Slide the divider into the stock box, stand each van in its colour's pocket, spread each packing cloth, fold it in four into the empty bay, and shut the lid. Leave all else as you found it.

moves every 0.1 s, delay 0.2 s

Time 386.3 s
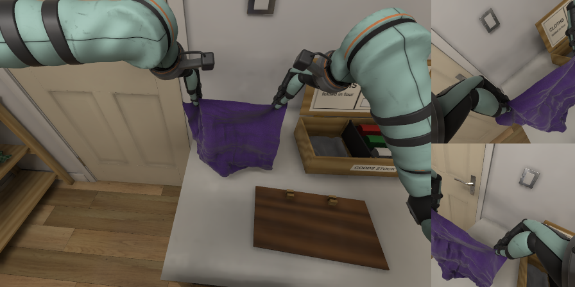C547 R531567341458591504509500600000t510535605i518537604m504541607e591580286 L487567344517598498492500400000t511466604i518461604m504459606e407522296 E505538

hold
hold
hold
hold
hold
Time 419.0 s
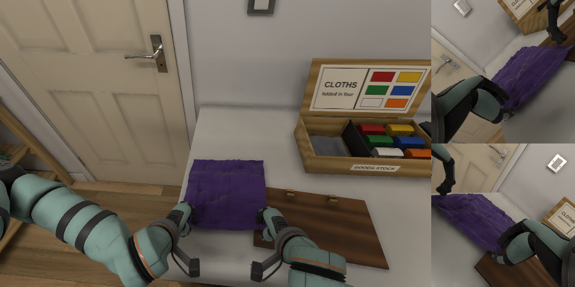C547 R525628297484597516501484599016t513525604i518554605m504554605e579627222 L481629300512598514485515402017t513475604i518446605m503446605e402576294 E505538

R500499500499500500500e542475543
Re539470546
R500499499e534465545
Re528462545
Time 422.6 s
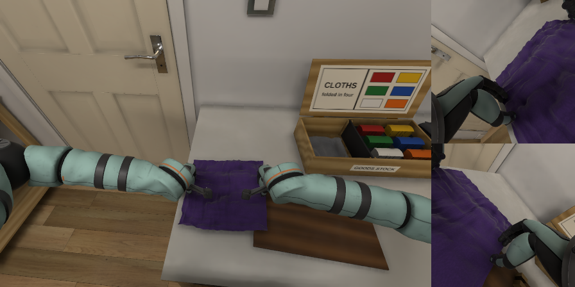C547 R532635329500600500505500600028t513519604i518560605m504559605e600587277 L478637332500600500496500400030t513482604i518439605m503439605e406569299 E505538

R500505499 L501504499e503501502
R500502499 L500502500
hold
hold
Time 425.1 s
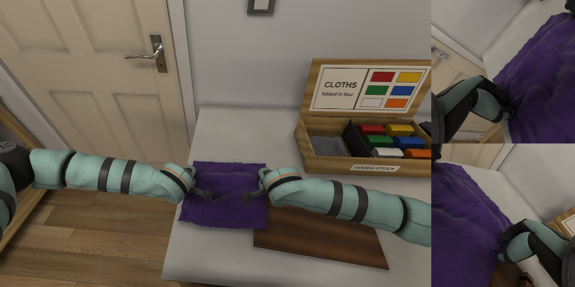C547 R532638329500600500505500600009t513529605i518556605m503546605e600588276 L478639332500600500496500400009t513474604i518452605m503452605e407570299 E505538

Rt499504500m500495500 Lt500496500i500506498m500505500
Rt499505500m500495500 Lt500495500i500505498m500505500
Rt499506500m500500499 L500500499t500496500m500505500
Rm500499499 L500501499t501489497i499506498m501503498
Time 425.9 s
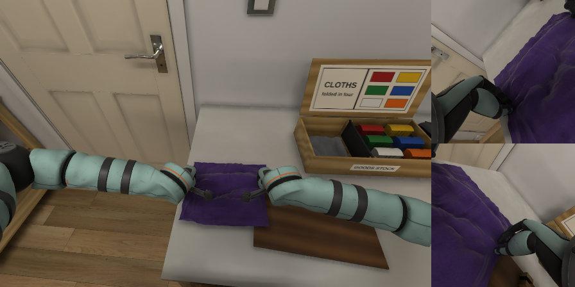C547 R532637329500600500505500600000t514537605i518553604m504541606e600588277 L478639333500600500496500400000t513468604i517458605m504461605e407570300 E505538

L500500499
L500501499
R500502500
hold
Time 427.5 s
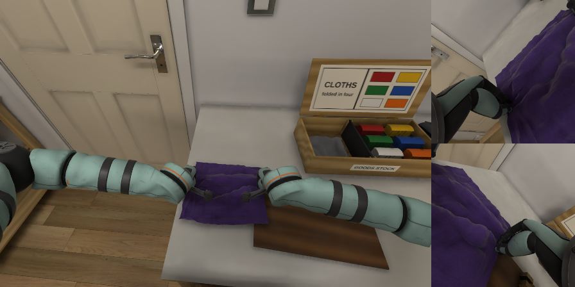C547 R532637329500600500505500600000t515539604i518549604m504539606e600588276 L478639333500600500496500400000t513468604i518459605m504461604e407570299 E505538

R499480497 L501479498
R499477496 L500476496500501500500
R500476495 L500476496
R500476494500501500500 L500476496500501500500
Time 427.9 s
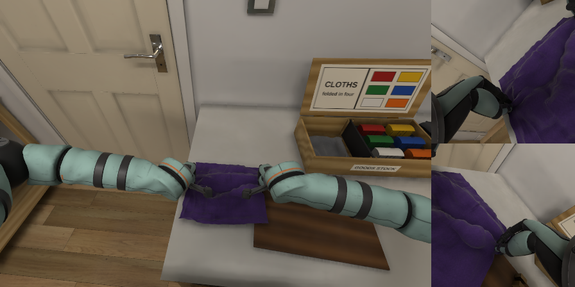C547 R531631328500600500505500600000t515539604i518549604m504539606e600585277 L478632332500600500495500400000t513468604i518459605m504461604e405565299 E505538

R500477494 L500476495
R500477494500501500500 L500475495500501501500e500482502
R500477493 L500476495
R500477493500501500500 L500476494500501500500
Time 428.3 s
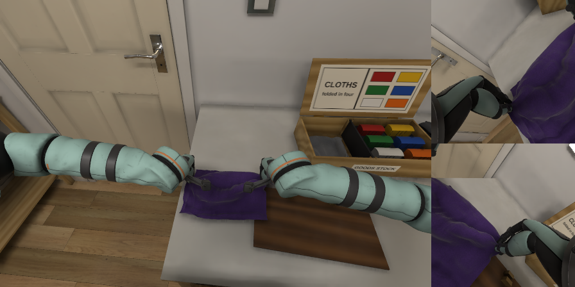C547 R532621326500600500506500600000t515539604i518549604m504539606e601580279 L478622330500600500494500400000t513468604i518459605m504461604e404558300 E505538

R500478494 L499476494
R500480494500501500500 L499478496500501500500
R500482495 L500481496
R500487496 L500486497
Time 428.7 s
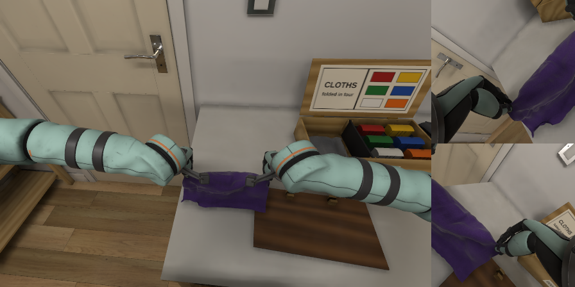C547 R532613324500600500507500600000t515539604i518549604m504539606e602576280 L478613328500600500493501400000t513468604i518459605m504461604e403553300 E505538

R500492497 L500492498
R500495498 L500495498
hold
L500499499
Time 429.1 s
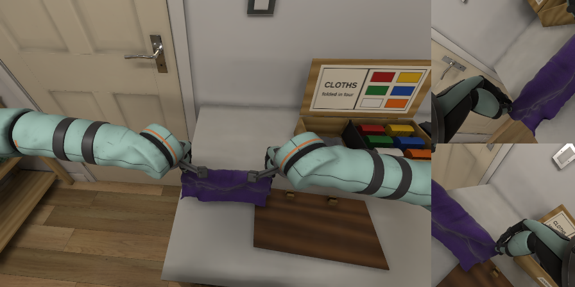C547 R532607323500600500508500600000t515539604i518549604m504539606e602572282 L478607328500600500492500400000t513468604i518459605m504461604e403549299 E505538

hold
hold
hold
hold
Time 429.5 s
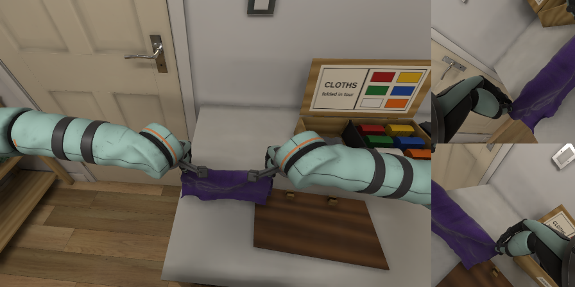C547 R532607323500600500508500600000t515539604i518549604m504539606e603572282 L478607327500600500492500400000t513468604i518459605m504461604e403549299 E505538

hold
hold
hold
hold
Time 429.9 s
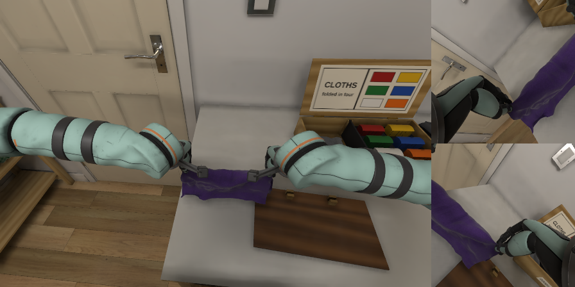C547 R532607323500600500508500600000t515539604i518549604m504539606e602572282 L478607327500600500492500400000t513468604i518459605m504461604e403549299 E505538

hold
hold
hold
hold
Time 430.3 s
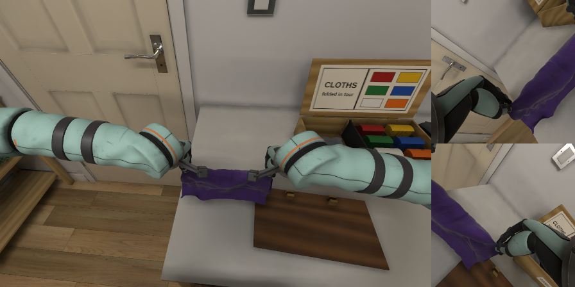C547 R532607323500600500508500600000t515539604i518549604m504539606e602572282 L478607327500600500492500400000t513468604i518459605m504461604e403549299 E505538

hold
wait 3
R500499500
R501501502 L501501502500501500500
R501503505 L501503505
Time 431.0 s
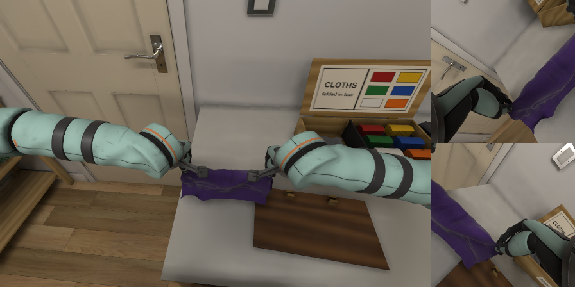C547 R532607323500600500508500600000t515539604i518549604m504539606e602572282 L478607327500600500492500400000t513468604i518459605m504461604e403549299 E505538

R501506509 L502506509499500500500
R502509513 L502510513
R502511515498500500500 L502512515499500500500
R502512516497500501500 L502511516497501500500
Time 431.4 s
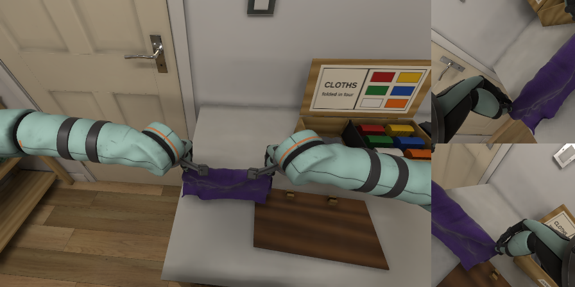C547 R532610326500600500508500600000t515539604i518549604m504539606e602574281 L479610331500600499491499400000t513468604i518459605m504461604e404552300 E505538

R502512516497500501500 L502511516496501500500
R502511515496500500500 L502512516496500500500
R502511516496500500500 L501512516496500501500
R501512516495500501500 L502511516496500501500
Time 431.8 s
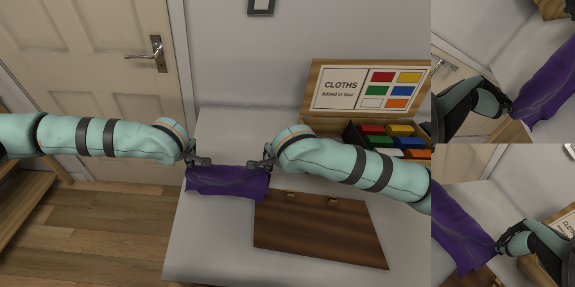C547 R533616334499600495508505600000t515539604i518549604m504539606e600577282 L480616338499600494490494401000t513468604i518459605m504461604e406556301 E505538

R501512516495500501500 L502511516495500500500i498518491
R502511516495500501500 L501512516495500500500
R502511516495500501500 L501512516495500501500
R502511516495500500500 L502512516494500500500
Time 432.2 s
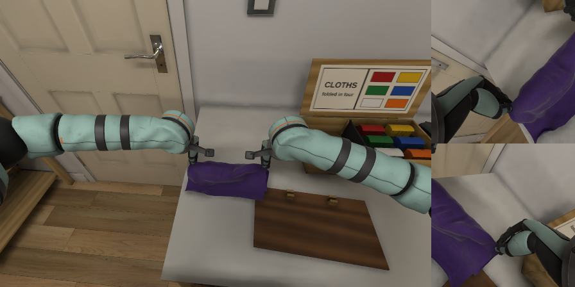C547 R534622341499599486508514599000t515539604i518549604m504539606e595579284 L480622346499599486491486401000t513467604i518459605m504461604e410559303 E505538

R501511516494500500500 L502512516494500500500
R501512516494500501500 L501512516495500501500
R502512516494500501500 L501511516495500501500
R501511516494500500500 L501511516494500500500
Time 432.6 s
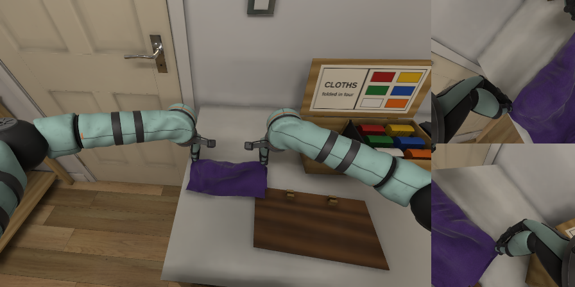C547 R534627348498597478507522597000t515539604i518550604m504539606e591579286 L481627352498597477491477403000t513467604i518459605m504461604e415562304 E505538

R501510515495500500500 L501511515494500500500
R501509513495500501500 L501510514495500501500
R501507511496500501500 L501507511496499501500
R501505508497500500500 L501505508497499500500
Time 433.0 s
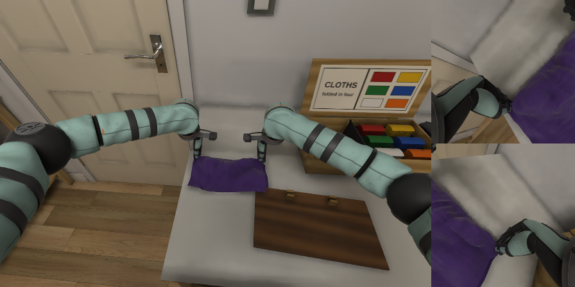C547 R535633356497594467507533594000t515539604i518550604m504539606e581580290 L482634360497594467491467406000t512466604i518459605m504461604e426566306 E505538

R501503505 L501503505498500500500
R500501502500500500500 L501501502
R500499500500500500500
hold
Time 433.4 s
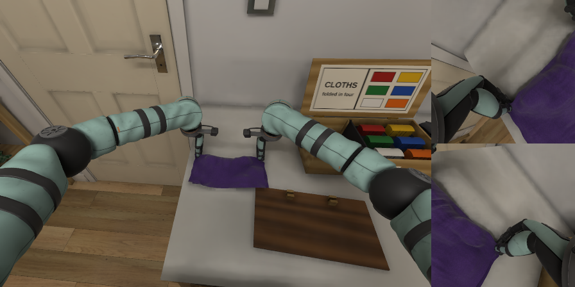C547 R535636359497593463507537593000t515539604i518550604m504539606e577579291 L482636364497593462491462408000t512466604i518459605m504461604e430568306 E505538

hold
hold
hold
R500499499t501520489i499489496m500494496 L500499500t503478490i498516492m500506496
R500499500t499506496i500496499m500504499 Lt502491496i500504497m499497499
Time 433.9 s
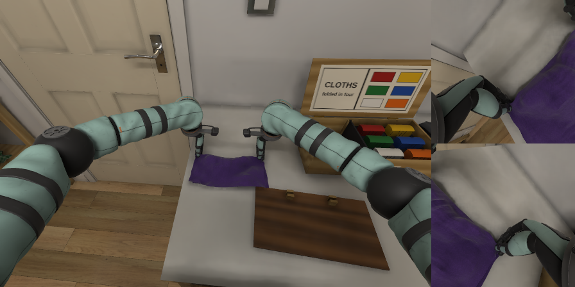C547 R535636360497593463507537593000t515540604i518550604m504537605e576579292 L482636364497593463491462408000t512466604i518459605m504461604e431568306 E505538

R500499501t498488500i500504501m499515500 L500499500t501506500i500490500m499487501
R500499501t497482501i500506501m499515500 L500499501t500512501i500485500m499486501
R501499501t496479501i500507501m498518501 L500499501t500514501i499485499m500485500
R501499501t498487501i500504501 L500499501t500510501i499491500m500492500
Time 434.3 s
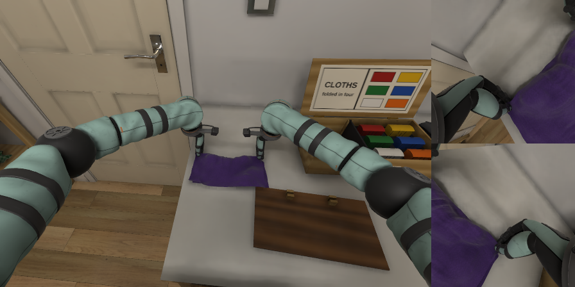C547 R535637360497593463507537592005t515533604i518553605m504548605e575579292 L482637365497593462491462408006t513470604i518451605m503451605e432569307 E505538

Rt499495500i500501500m499505500 L500499501t500504500i500497500
R500499500m500501500
Rt500501500 L500498499t500499500
Lm500501500
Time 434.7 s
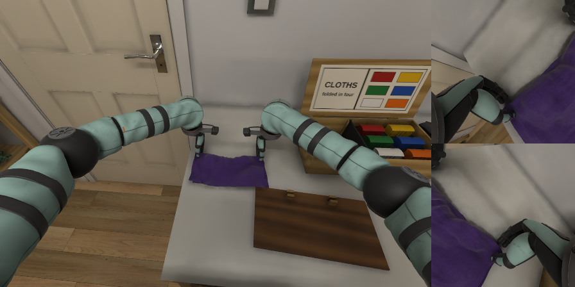C547 R535637361497593463507537593023t513521604i518556605m503557605e574579292 L482637366497593463491462408023t513479604i518443605m503443605e432569307 E505538

R500498498
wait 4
L500498498
hold
hold
R500493500 L499495499
R500486502 L500492500
